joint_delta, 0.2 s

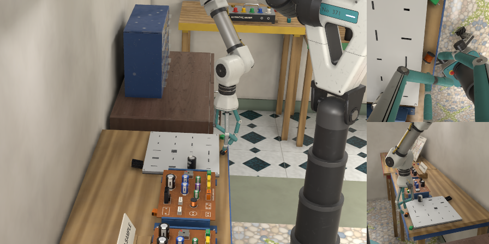R joints 30 99 -123 137 -5 -40 -22, 60 -392 30, 0 0 -100, -36 93 0, 56, tips 0 46 164, 25 15 199, -25 15 199. Torso joints 521. Base. Camera 1398 826 1033, -61 -65 -45, -74 67 2

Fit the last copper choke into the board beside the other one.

R499493497488495507506500t500501500i500499500m500499500 B500500500
